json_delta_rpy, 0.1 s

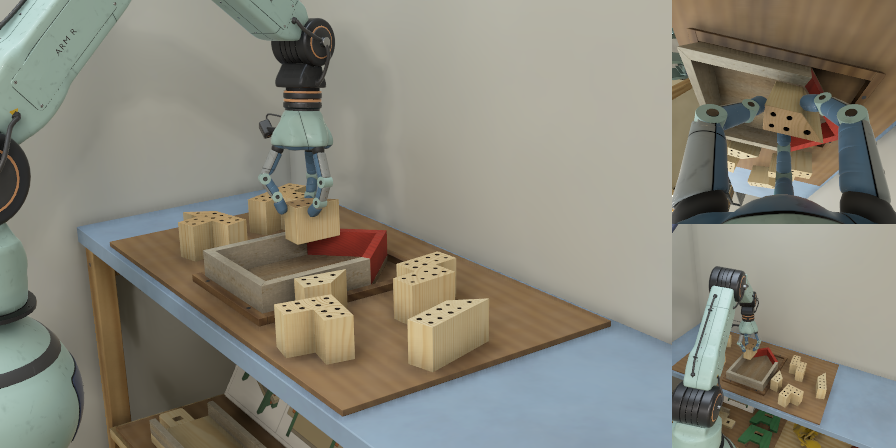R 477 161 110, -12 -12 -99, 97 -23 -9, 42, tips 0 -29 145, 26 14 146, -24 14 146. Base. Camera -122 -1272 576, 40 87 -31, 90 -43 -4

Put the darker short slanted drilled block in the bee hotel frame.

{"arm": {"position": {"x": 0.1, "y": 1.0, "z": -3.8}, "grip": 0.19}}
